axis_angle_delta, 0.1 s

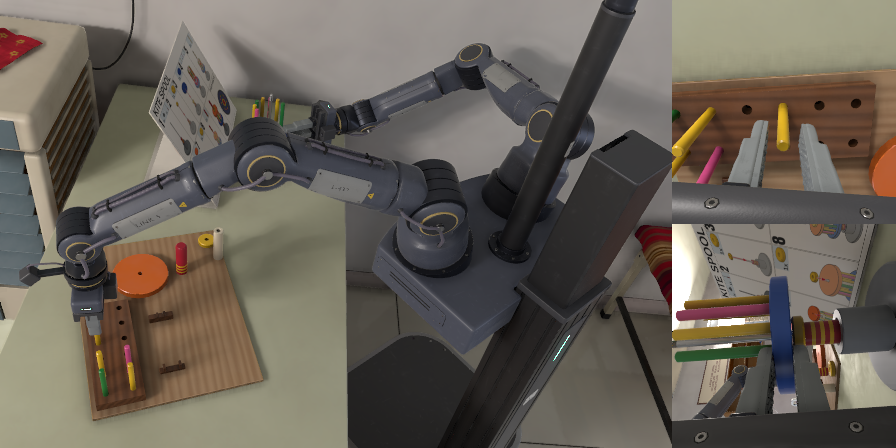R 577 110 110, 18 98 0, 0 0 -100, 14. L 319 745 92, 1 0 -100, 88 -48 1, 24. Base. Camera -441 1001 1100, 49 -54 -69, -64 -75 14

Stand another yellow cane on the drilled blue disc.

right position: 0.0 0.0 0.0; rotation: 0.98 -0.20 0.02 0.2; gripper: 0.0
left position: 0.0 0.0 0.0; gripper: 0.0
base: 0.0 0.0 0.0
